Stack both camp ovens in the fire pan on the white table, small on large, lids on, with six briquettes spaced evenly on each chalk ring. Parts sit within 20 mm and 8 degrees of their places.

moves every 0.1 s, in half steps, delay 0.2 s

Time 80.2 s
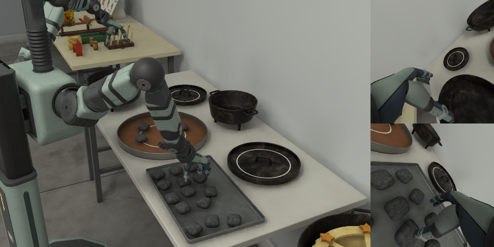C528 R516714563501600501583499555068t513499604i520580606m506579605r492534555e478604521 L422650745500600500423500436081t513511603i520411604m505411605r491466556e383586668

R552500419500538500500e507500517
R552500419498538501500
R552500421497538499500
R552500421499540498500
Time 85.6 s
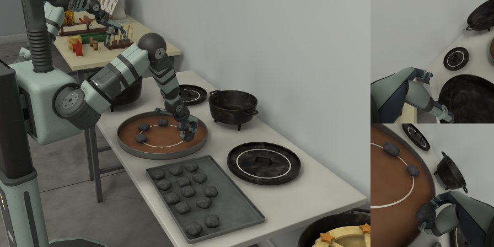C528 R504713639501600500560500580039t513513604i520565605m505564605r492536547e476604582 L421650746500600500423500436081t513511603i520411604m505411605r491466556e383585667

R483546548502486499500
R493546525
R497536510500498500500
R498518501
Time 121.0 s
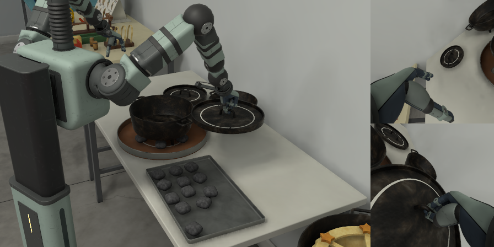C528 R541680626500600501560499580000t512538603i520543605m505542604r492536547e510576562 L424655720499600500440500420081t512510603i520412605m505410606r491466555e391563647

R435478526500514500500
R441480524500512500500
R449482518500508500500
R457482515502508499500
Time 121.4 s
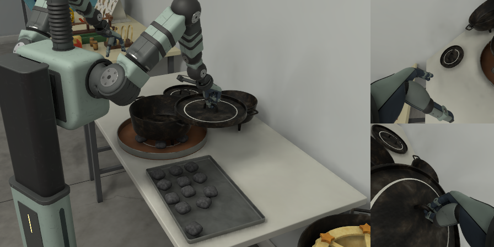C528 R525678633500600501568499573000t513538603i520543605m505542604r492536547e501572572 L424655720499600500440500420081t512510603i520412605m505410606r491466555e391563647

R468482511
R473482507500504500500e489508515
R484484502e493506509
R493484499502502499500
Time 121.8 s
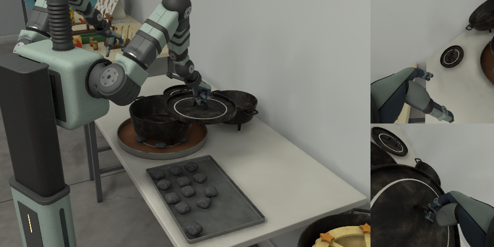C528 R516677637500600501572499569000t513538603i520543605m505543604r492536547e495571579 L424655720499600500440500420081t512510603i520412605m505410606r491466555e391563647

hold
hold
R497484497
hold
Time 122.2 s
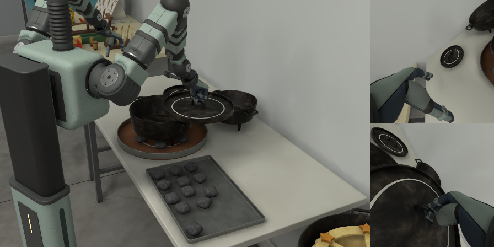C528 R515677637500600501573499568000t513538603i520543605m505542604r492536547e494571579 L424655720499600500440500420081t512510603i520412605m505410606r491466555e391563647

hold
R496484495
R496484495
hold
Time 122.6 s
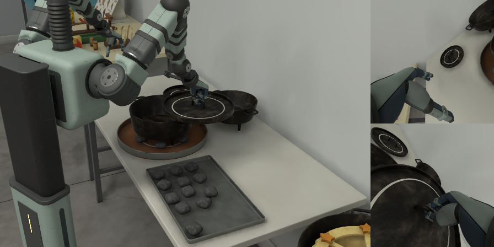C528 R515677637500600501573499568000t512538603i520543605m505543604r492536547e494571579 L424655720499600500440500420081t512510603i520412605m505410606r491466555e391563647

hold
hold
B500506498
B501515494
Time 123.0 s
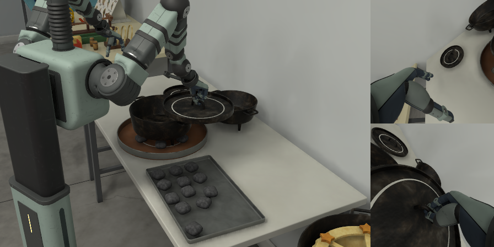C528 R515677637500600501573499568000t512538603i520543605m505542604r492536547e494571579 L424655720499600500440500420081t512510603i520412605m505410606r491466555e391563647

B502526489
B502536485
B502546481
B503553478
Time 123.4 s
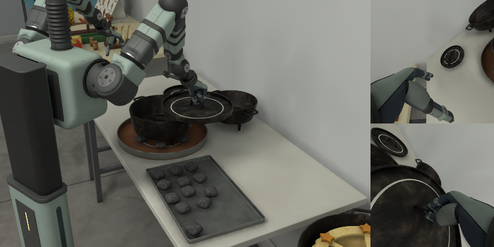C528 R513677638500600502574499567000t512538603i520543605m505542604r492536547e490571581 L424654722499600501438500421081t512510603i520412605m505410606r491466555e388563650

B504558476
B505562474
B505564473
B504563473
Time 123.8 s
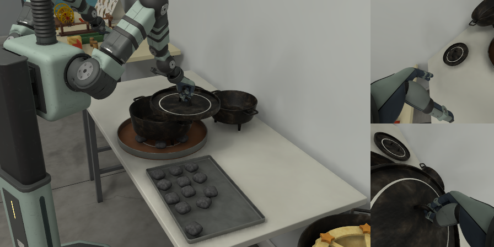C528 R500677646500600501578499563000t512538603i520543605m505543604r492536547e475571590 L416655736500600500434500425081t512510603i520412605m505410606r491466555e378563665

B504561475
B504557476
B504551478
R500484496500500500500 B503543481
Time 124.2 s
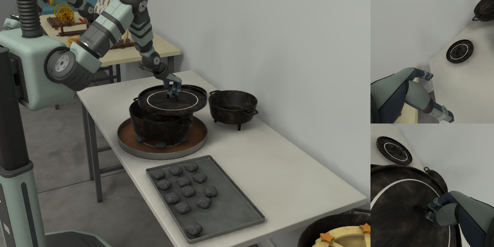C528 R487677656500600501583499556000t512538603i520543605m505542604r492536547e458571602 L411655752499600500428500431081t512510603i520412605m505410606r491466555e367563684

B502534486
R501486493 B501525490
B500514494
hold
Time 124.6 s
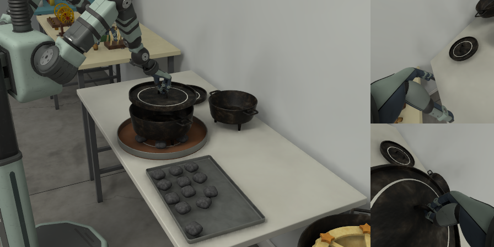C528 R478677664500600501586499552000t512538603i520543605m505542604r492536547e446571611 L407655764500600500424500435081t512510603i520412605m505410606r491466555e360563699

hold
hold
hold
hold
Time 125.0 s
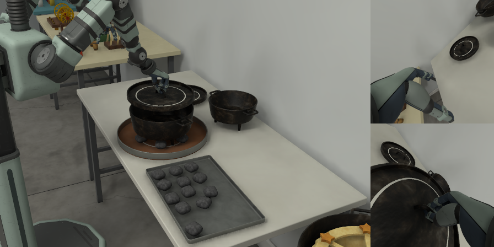C528 R476677665500600501586499551000t512538603i520543605m505543604r492536547e444571613 L407655766500600500423500436081t512510603i520412605m505410606r491466555e358563701

hold
hold
hold
hold
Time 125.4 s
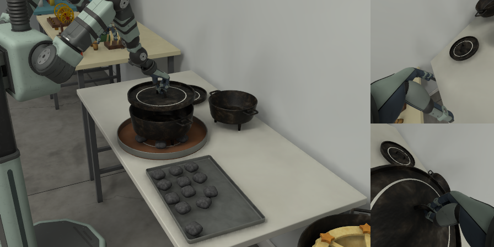C528 R477677665500600501586499551000t512538603i520543605m505543604r492536547e444571613 L407655766499600500423500436081t512510603i520412605m505410606r491466555e358563701

hold
hold
hold
R495504498
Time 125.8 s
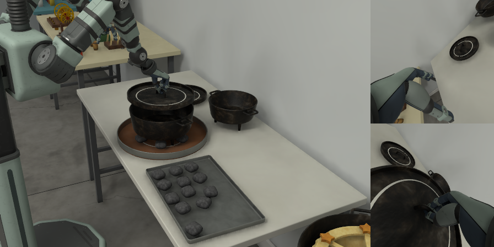C528 R477677665500600501586499551000t512538603i520543605m505542604r492536547e444571613 L407655765500600500423500436081t512510603i520412605m505410606r491466555e358563701

R495522498500498500500
R495534498
R496528500502498499500
R495522498
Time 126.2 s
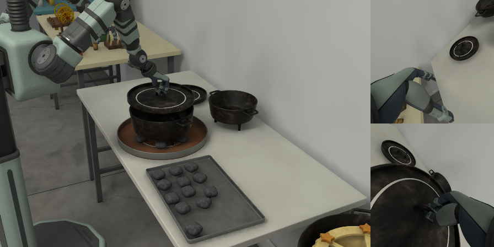C528 R476681665500600501586500551000t512538602i520543605m505543604r492536547e445574615 L407655766500600500423500436081t512510603i520412605m505410606r491466555e358563701

R497516497
R497510497
R497506497
R495500498
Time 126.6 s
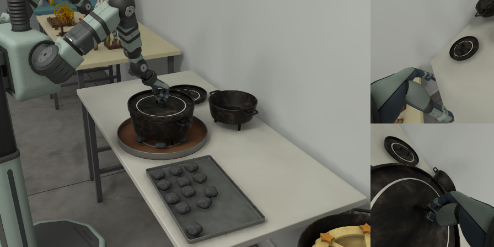C528 R476689665500600501586500552000t512538602i520543605m505543604r492536547e448580618 L407655766499600500423500436081t512510603i520412605m505410606r491466555e358563701

hold
hold
hold
hold
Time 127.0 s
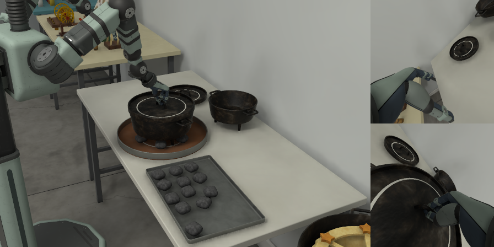C528 R476690665500600502586499552000t513539602i520543605m505542603r492536547e449581619 L406655765500600500423500436081t512510603i520412605m505410606r491466555e358563702

hold
hold
R499498496
hold
hold
hold
Rt506532477r500501500
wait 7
